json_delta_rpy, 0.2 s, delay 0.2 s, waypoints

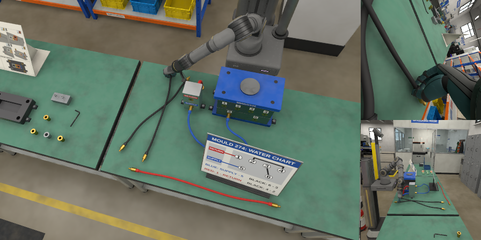R 292 -384 15, -28 1 -96, 13 -99 -5, 8, tips 14 28 104, 20 49 106, 4 50 105. Base. Camera 1066 -46 1268, -38 -16 -91, -25 97 -7

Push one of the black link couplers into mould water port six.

{"arm": {"position": {"x": 14.4, "y": 24.4, "z": 70.0}, "rotation": {"roll": 9.6, "pitch": -0.9, "yaw": 0.9}, "grip": 0.00, "thumb": {"thumb_x": 0.7, "thumb_y": 20.0, "thumb_z": -8.0}, "index": {"index_x": -3.8, "index_y": -12.5, "index_z": -5.5}, "middle": {"middle_x": 0.2, "middle_y": -8.1, "middle_z": -3.2}}, "base": {"forward": 0.1, "left": 0.0, "turn_left": 0.0}}
